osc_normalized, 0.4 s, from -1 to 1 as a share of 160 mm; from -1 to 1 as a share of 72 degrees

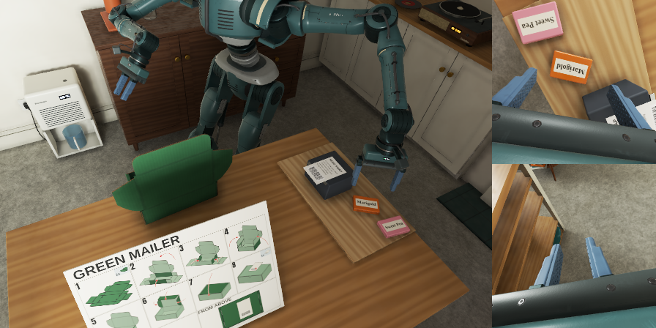R 481 -116 956, 71 0 -71, 0 -100 0, 34. L 181 739 930, 17 12 -98, 56 -83 0, 102. Base. Camera 913 869 1688, -51 -44 -74, -68 73 4

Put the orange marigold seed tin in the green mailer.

[0.000, 0.000, 0.000, 0.000, 0.000, 0.000, 0.37, -0.004, 0.027, -0.219, 0.000, 0.000, -0.007, -0.81, 0.000, 0.000, 0.000]
